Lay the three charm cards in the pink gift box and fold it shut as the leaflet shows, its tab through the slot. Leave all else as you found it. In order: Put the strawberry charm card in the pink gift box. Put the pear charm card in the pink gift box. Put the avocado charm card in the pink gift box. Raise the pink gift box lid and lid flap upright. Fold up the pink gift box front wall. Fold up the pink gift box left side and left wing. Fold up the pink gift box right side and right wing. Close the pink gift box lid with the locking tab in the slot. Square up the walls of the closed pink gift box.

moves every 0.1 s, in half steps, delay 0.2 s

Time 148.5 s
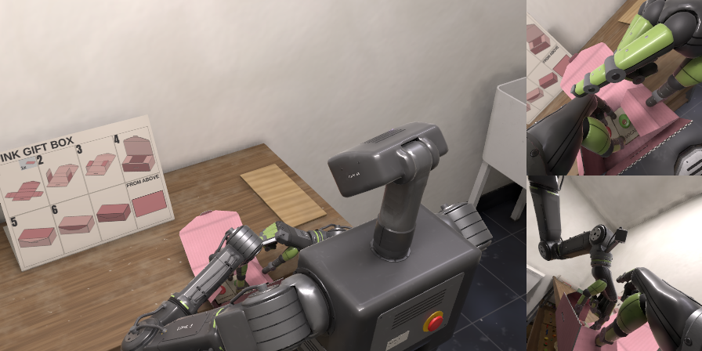C537 R509771524413541473461409488073t514487622i515606624m506544574r490540566l479539559e631756532 L495787516505599490543488411022t515479624i514428626m506457574r490460566l479461560e457754441

hold
hold
R508496503t501503501 Li500492501
R521490512
R535486517500506500500 Li500492501
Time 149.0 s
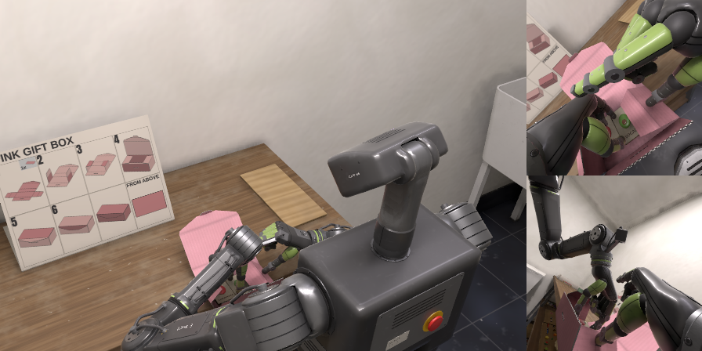C537 R509771524413542473460409488072t515487623i515606624m506544574r490540566l479539559e631755532 L495787516505599489543488411022t515479624i515427625m506457574r490460566l479461560e457754441

R546486519502512494500t501501500 L501512496
R553490511504518485500t500499500
R552494505503524477500t500498500
R546494500504524472500
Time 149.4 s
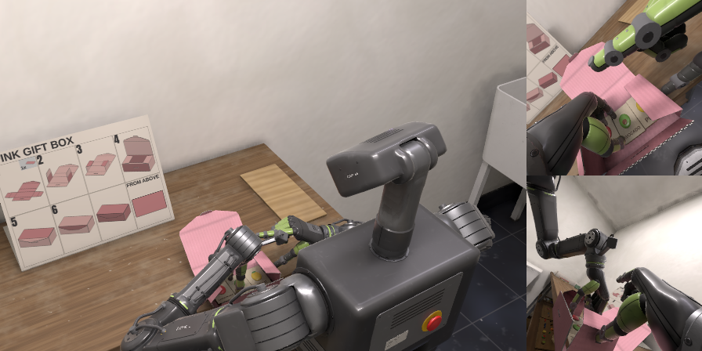C537 R517768528413545479457410490070t516490623i515606624m506544574r490540566l479539559e639752532 L495787516505599489543488411022t515479624i515428625m506457574r490460566l479461560e457754441

R535492497505518474500
R520494498502508484500 Li499492501
hold
hold
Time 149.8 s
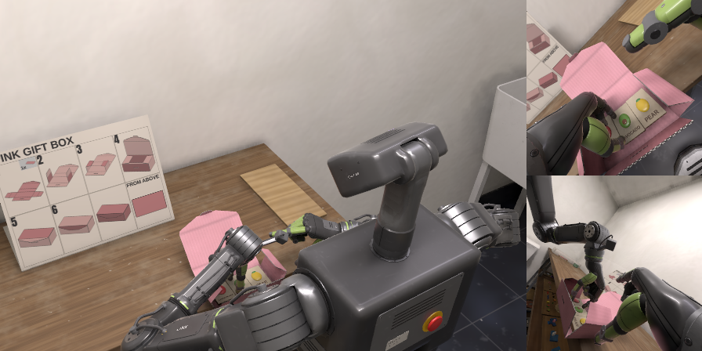C537 R527768529421561494440420495072t515488623i515606624m506544574r490540566l479539559e652744528 L495787516505599489543488411022t515479624i515427625m506457574r490460566l479461560e457754441

R498500499500500500500
R498500499
R500500497 Lt500507500i500485501
R509508489500502500500 L498502496t500516500i500474499
R520520478501506498500 L498490496t500514500i500471498
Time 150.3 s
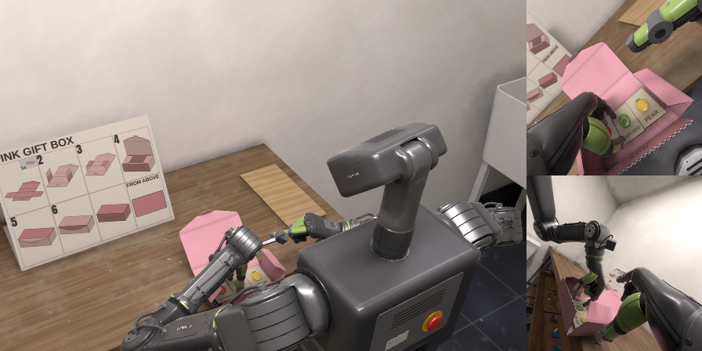C537 R527768529421561494439421496072t516488623i515606624m506544574r490540566l479539559e653743528 L495787516505599489543488411022t515479624i515427625m506457574r490460566l479461560e457754441

R535536462501510496500 L498470499i501475497
R549548444500512497500 L500448500i500501500
R546556435500514497500 L502438501500502500500i500511502
R527558433501518496500 L505436504502502501500i500513502
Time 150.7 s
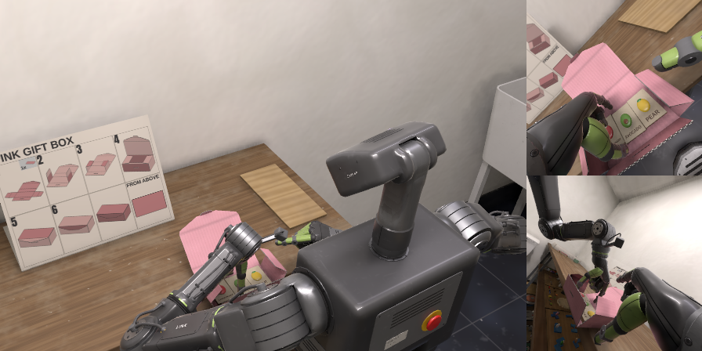C537 R532773525422562498438422498072t515488623i515606624m506544574r490540566l479539559e658746521 L495784516506599488543487411051t515493624i515399624m506457574r490460566l479461560e457753442

R493560434499524494500 L506438512504504501500
R462562438499526494500 L505442519506506502500i500503500
R445558444499526494500 L503446525508506503500
R441550452499526494500 L501452528508506503500
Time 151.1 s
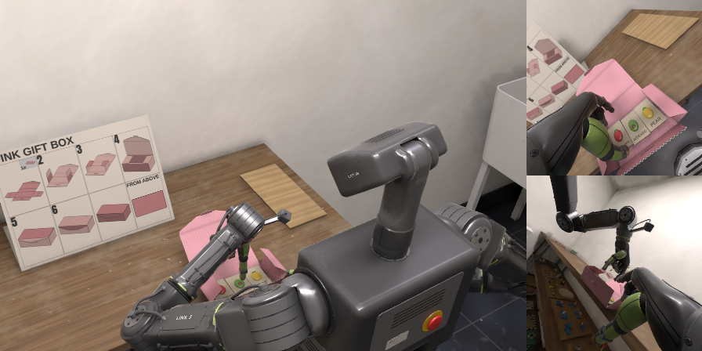C537 R537786511424564508436423508072t515488623i515606624m506544574r490540566l479539559e662757496 L496770518505599489542488410046t515494624i515411626m506457574r490460566l479461560e456749448

R446536465501522496500 L490462535506506502500e496472525
R455524480500516497500 L482472542506504502500
R469514491500510500500 L474480546
R481508495 L474486546
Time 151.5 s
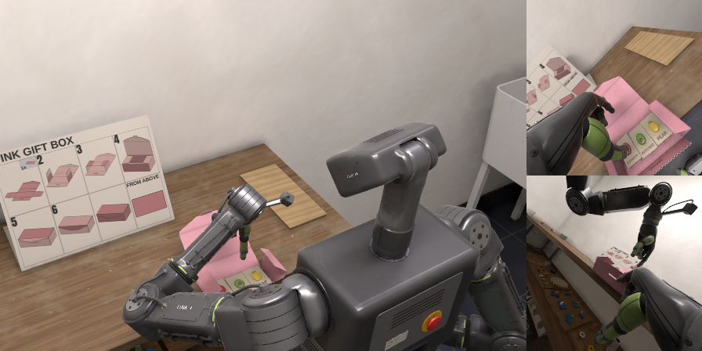C537 R525797501429567522436425519072t515488623i515606624m506544574r490540566l479539559e648771466 L495760525502600494537494407045t515494624i515412626m506457574r490460566l479461560e456743455

R491502498500502500500 L480490535502500501500
L488494521
R501498498 L495496509
hold
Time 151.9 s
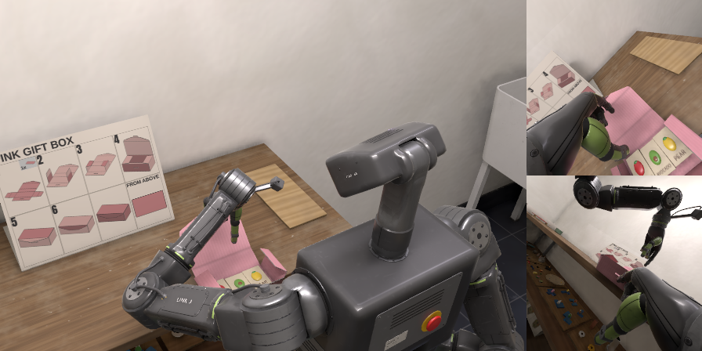C537 R519799499430567525437426523072t515488623i515606624m506544574r490540566l479539559e641773460 L490757534501600496537495407045t515494624i515412626m506457574r490460566l479461560e456740459

hold
hold
hold
hold
R503500500
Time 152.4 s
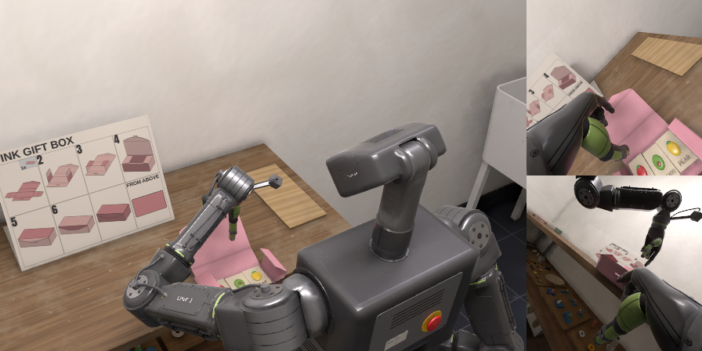C537 R520799499430567525437426523072t515488623i515606624m506544574r490540566l479539559e641773459 L489757536501600496537496407045t515494624i515412626m506457574r490460566l479461560e456739459

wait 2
L503498500
hold
L500498500
R496498499 L496498505
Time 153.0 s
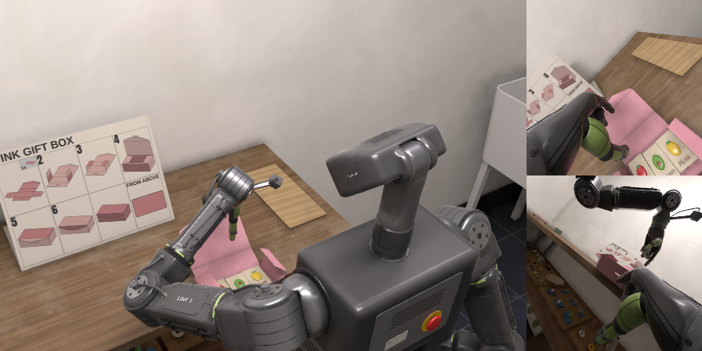C537 R520799499430567525437426523072t515488623i515606624m506544574r490540566l479539559e641773460 L489757536501600496537496407045t515494624i515412626m506457574r490460566l479461560e456739459

R490498500 L490498515502500501500
R485498503 L483498528504500501500
R482500506 L475498539504500501500
R486500512 L470496545504498501500
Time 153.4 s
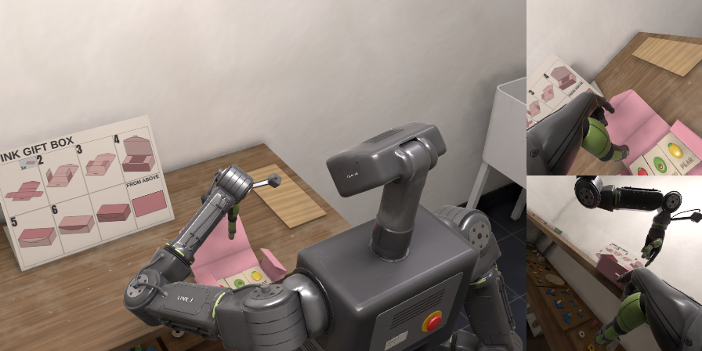C537 R519799499430567525437425523072t515488623i515606624m506544574r490540566l479539559e640774460 L488757538501600496537496407045t515494624i515412626m506457574r490460566l479461560e456739460

R488498519 L470496548504500501500
R490498520 L471496551
R488498519 L471496551502500501500
R489498517 L471494551
